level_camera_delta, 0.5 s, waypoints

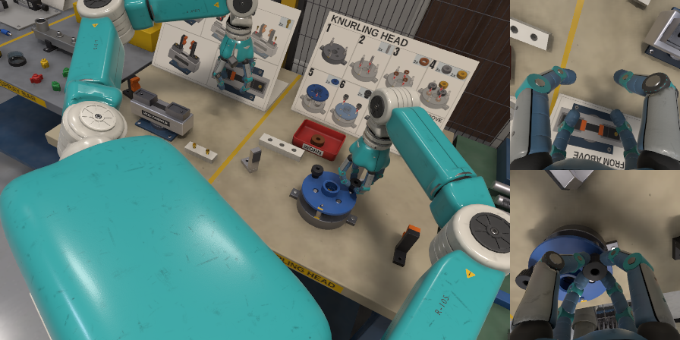R 305 585 552, 0 100 0, 3 0 -100, 21, tips 0 -17 123, 17 0 123, 0 17 123, -18 0 123. L 13 528 817, 0 100 0, -76 1 -64, 59, tips 0 36 123, 36 0 123, 0 -36 123, -37 0 123. Base. Camera 681, 9 72 69, 99 -13 0

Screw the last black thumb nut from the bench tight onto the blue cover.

R500504500499537500485t500517490i475500485m500476485r524500486 L500500500500500500501t500499500i500500500m500500500r500500500 B500500500
